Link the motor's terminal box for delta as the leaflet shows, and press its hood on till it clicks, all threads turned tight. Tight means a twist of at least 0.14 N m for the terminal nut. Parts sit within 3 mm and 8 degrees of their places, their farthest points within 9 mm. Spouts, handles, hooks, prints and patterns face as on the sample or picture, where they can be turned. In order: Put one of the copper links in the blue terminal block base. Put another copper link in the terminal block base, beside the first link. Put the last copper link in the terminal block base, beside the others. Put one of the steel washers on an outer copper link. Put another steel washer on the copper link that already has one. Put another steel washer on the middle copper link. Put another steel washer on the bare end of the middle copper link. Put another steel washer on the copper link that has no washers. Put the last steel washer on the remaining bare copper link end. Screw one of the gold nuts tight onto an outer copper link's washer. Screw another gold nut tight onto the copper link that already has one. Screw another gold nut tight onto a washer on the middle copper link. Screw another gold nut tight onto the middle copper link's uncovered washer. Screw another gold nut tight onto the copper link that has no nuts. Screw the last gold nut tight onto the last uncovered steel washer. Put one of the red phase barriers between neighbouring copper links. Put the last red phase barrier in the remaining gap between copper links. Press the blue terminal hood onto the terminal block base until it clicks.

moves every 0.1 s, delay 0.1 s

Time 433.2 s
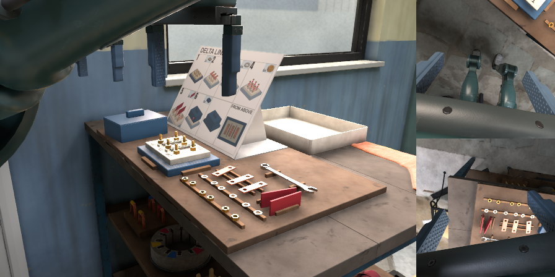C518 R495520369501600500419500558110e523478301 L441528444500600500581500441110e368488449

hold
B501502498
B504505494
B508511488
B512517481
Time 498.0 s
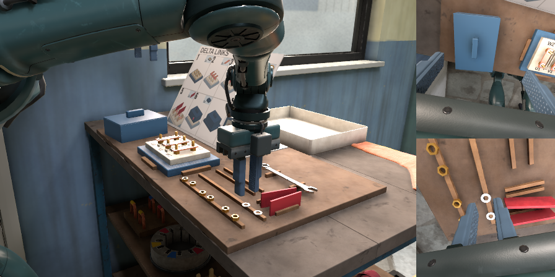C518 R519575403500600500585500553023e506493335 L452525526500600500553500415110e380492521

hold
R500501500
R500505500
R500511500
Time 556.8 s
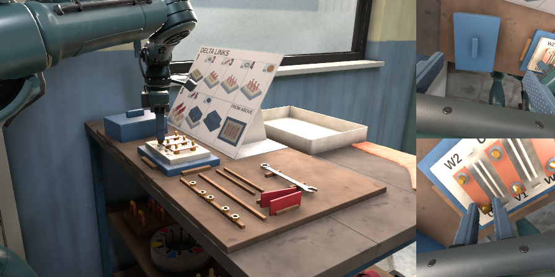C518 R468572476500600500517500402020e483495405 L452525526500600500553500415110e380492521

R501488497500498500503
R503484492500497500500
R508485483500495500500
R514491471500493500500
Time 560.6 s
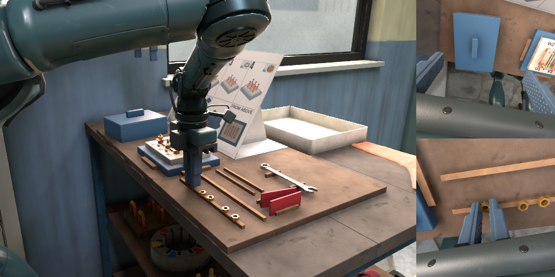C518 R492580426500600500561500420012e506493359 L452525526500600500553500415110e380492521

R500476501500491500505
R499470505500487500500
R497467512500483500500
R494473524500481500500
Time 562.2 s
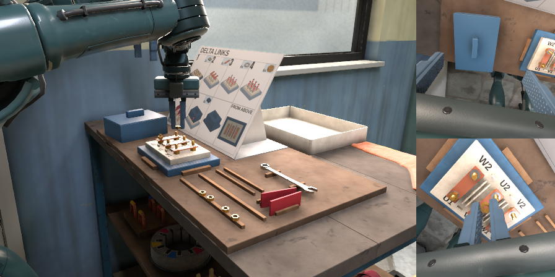C518 R479564477500600500600500510012e486497403 L452525526500600500553500415110e380492521

R495506521500489500500
R498507512501493500500
R499508504501496500500
R501505500
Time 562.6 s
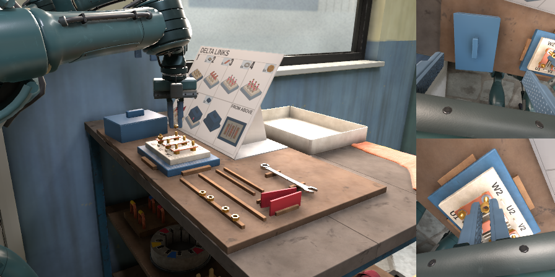C518 R478567482500600500598500521012e481501408 L452525526500600500553500415110e380492521

hold
hold
hold
R500501500
R500503500
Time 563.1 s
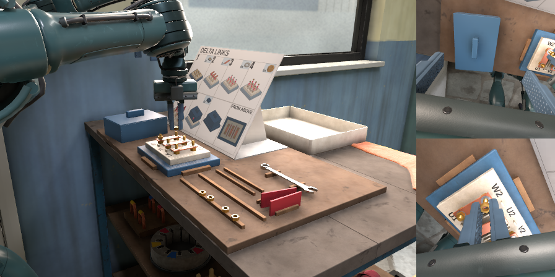C518 R478567482500600500598500522012e481501408 L452525526500600500553500415110e380492521

R500504500
R500505500
R500506500
R500506500
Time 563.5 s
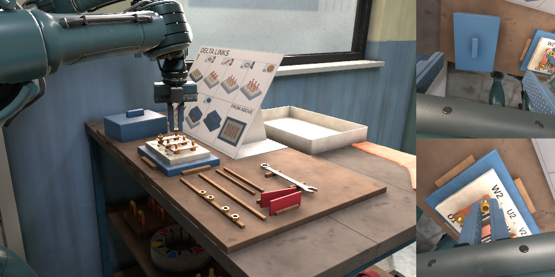C518 R478569482500600500598500521012e481502408 L452525526500600500553500415110e380492521

R500500500
hold
hold
hold
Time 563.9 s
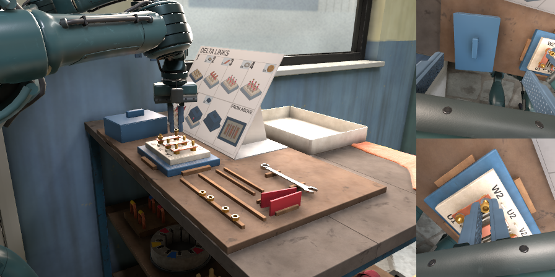C518 R478569482500600500598500522012e481502408 L452525526500600500553500415110e380492521

hold
hold
R500498500500500499500
R500496500
R500496500
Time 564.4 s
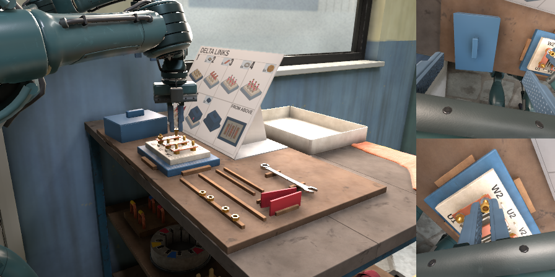C518 R478568482501600500598499522012e481502408 L452525526500600500553500415110e380492521

R500497500
R501498500
hold
hold
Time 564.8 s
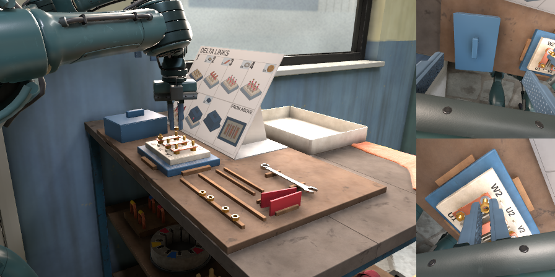C518 R478567482501600500598499522012e481501408 L452525526500600500553500415110e380492521

hold
R500501500
R499502499
R499504499
R500506500
R500506500
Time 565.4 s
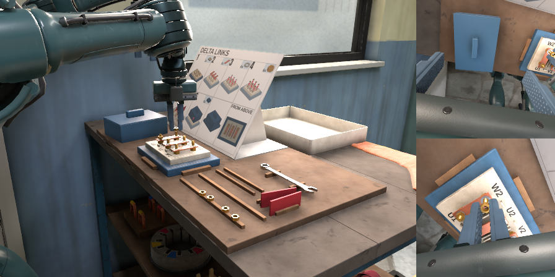C518 R478568482501600500598499521012e481502408 L452525526500600500553500415110e380492521

R500506500
R500506500
R500505500
R500500500
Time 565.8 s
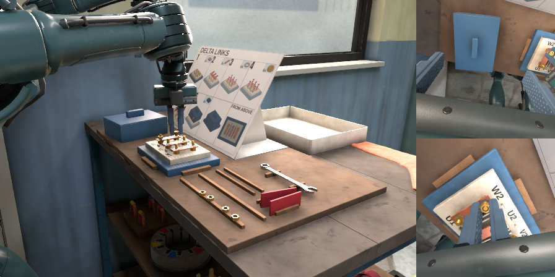C518 R478571482501600500598499521012e481503408 L452525526500600500553500415110e380492521

hold
hold
hold
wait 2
R500500500500510500500
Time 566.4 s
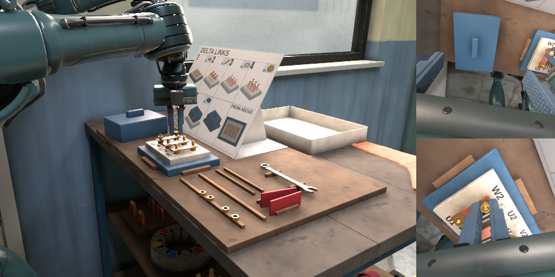C518 R478571482501600500598499521012e481503408 L452525526500600500553500415110e380492521

R500500500500522500500
R500500500500535500500
R500500500500545500500
R500500500500549500500
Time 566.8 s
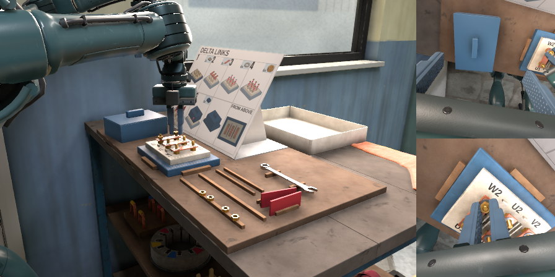C518 R478571482500600500597500475012e481502408 L452525526500600500553500415110e380492521

R500500500501551500500
R500500500501551500500
R500500500501550500500
R500500500500551500500
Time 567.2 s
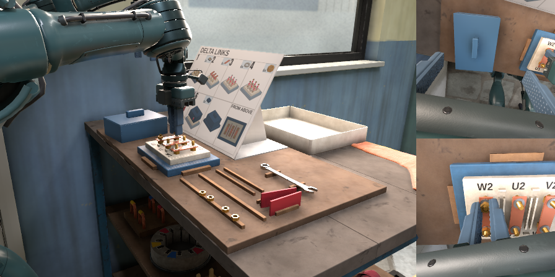C518 R478571482500600500555500417012e480501408 L452525526500600500553500415110e380492521

R500500500500550500500
R501500500501550500500
R501500500501551500500
R501500500501552500500
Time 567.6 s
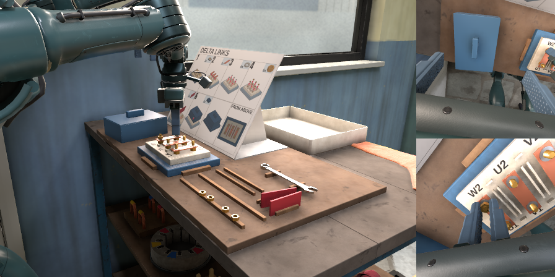C518 R478571482500600500486500401012e480500409 L452525526500600500553500415110e380492521

R501500500501551500500
R501500500501551500500
R501500500500549500500e496493502
R501500500500541500500
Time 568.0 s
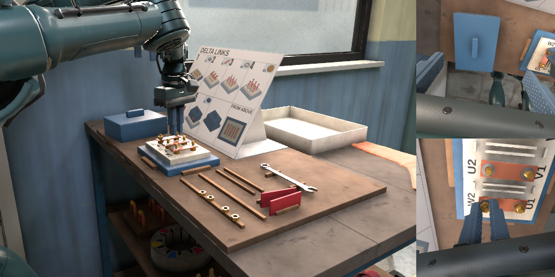C518 R478571482500600500423500436012e479498409 L452525526500600500553500415110e380492521

R501500500500530499510
R501500500500517500507
hold
hold
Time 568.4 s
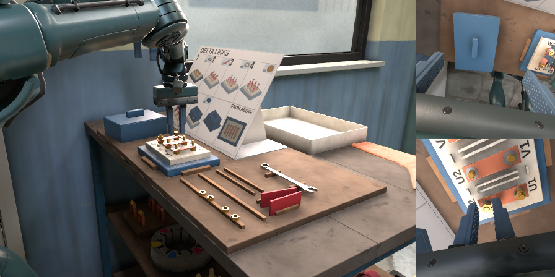C518 R478571482500600500408500461019e478497409 L452525526500600500553500415110e380492521

R499500500500497500500
R499500500500488500500
R500500500500477500500
R500500500500462500500
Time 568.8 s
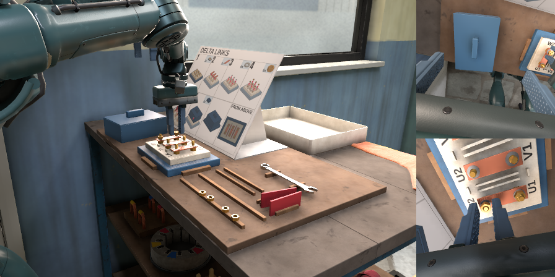C518 R478571482500600500416500446019e479497409 L452525526500600500553500415110e380492521

R500500500500451500500
R500500500500445500500
R500500500500444499500
R500500500499445499500
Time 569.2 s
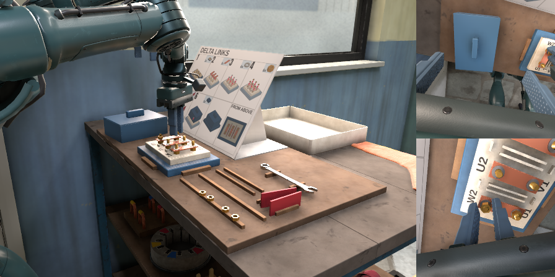C518 R478571482500600501475500403019e480499409 L452525526500600500553500415110e380492521

R500500500499444500500
R499500500499445500500
R500500500500445500500
R500500500500444500500
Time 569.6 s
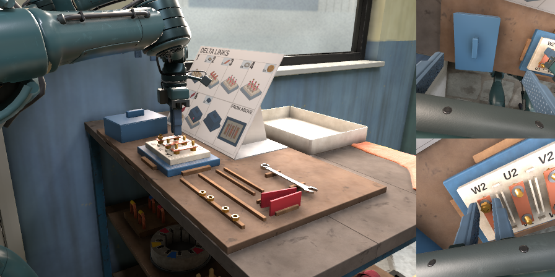C518 R478571482500600500552500415019e480501408 L452525526500600500553500415110e380492521

R500500500499444500500
R500500500499444500500
R500500500500444500500
R500500500500444500500
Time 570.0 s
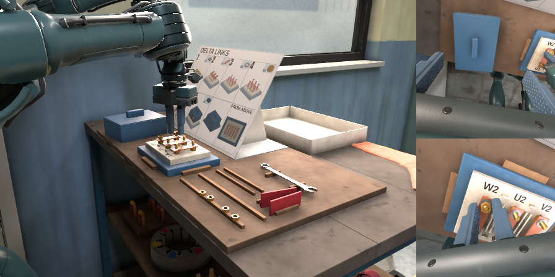C518 R478571482501600500598499479019e481503408 L452525526500600500553500415110e380492521

R500500500500445500500
R500500500499444500500
R500500500499445500500
R500500500499444500500
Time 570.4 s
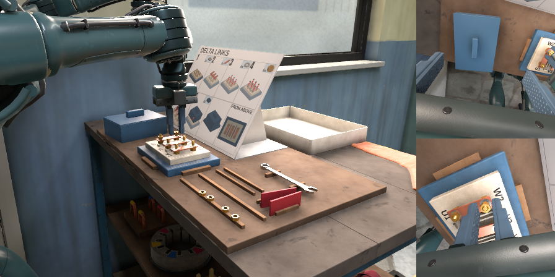C518 R478571482501600500583499556019e481504408 L452525526500600500553500415110e380492521

R500500500500444500500
R500500500500444500500
R500500500499445500500
R500500500499445500500
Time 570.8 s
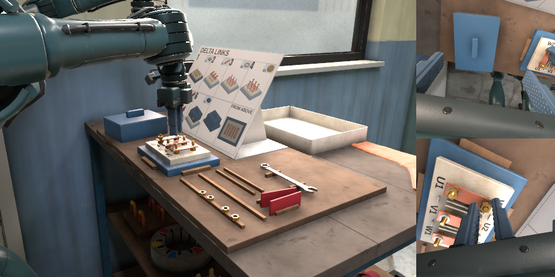C518 R478571482501600500517500599019e482506408 L452525526500600500553500415110e380492521

R500500500499444500500
R500500500500444500500
R500500500500446500500
R500500500499456500500
